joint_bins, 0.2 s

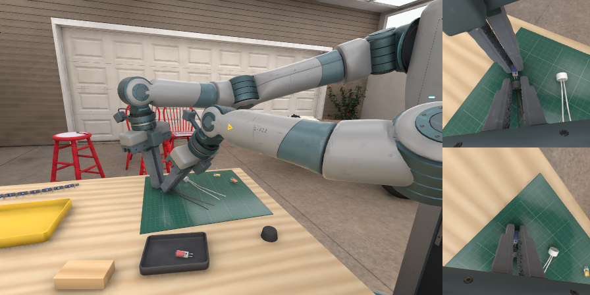R joints 68 31 -61 54 64 -102 74, 721 -377 16, -17 -6 -98, -82 -55 17, 9. L joints 61 -15 -72 55 44 -53 12, 695 -341 18, 37 -54 -75, -83 -56 0, 16. Torso joints 693. Camera 769 230 282, -36 -90 -26, -93 36 3

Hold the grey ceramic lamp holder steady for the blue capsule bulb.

128 128 128 129 128 128 128 1 128 128 128 128 128 128 128 0 128
